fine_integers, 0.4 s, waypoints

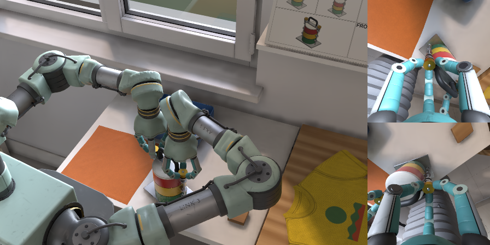R 418 -202 158, 0 0 -100, -90 -44 0, 20, tips 0 -20 145, 17 8 145, -13 9 145. L 451 -87 159, 0 0 -100, 88 -48 0, 22, tips 0 24 146, 15 -11 148, -13 -7 147. Base. Camera -309 -677 1205, 60 38 -70, 50 -86 -4
41798,-20191,15819,26584,-16679,-36,2017,0,-1951,14535,1657,845,14514,-1330,916,14521,45061,-8672,15898,-26992,-16021,64,2244,0,2372,14644,1510,-1138,14759,-1307,-742,14669,0,0,0

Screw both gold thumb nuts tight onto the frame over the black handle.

41862,-20209,15873,19352,-24691,22,483,0,-1153,14235,550,372,14008,-469,215,14027,45157,-8669,15892,-30832,-5951,52,290,0,1028,14140,-317,128,13665,398,221,13701,2,4,3
